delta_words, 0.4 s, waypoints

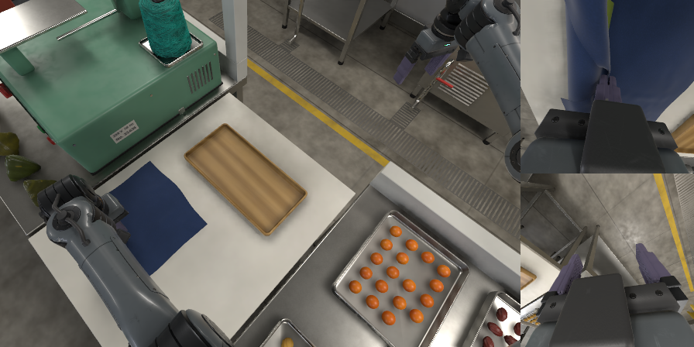R 441 522 569, 0 100 0, 93 0 36, 94. L -321 674 174, 0 100 0, 70 -1 71, 2. Base. Camera 714, 4 90 44, 100 -4 0

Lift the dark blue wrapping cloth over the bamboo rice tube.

R right 0 L left 30 down 2 near 30 tipaway 0 close 2 B500501500
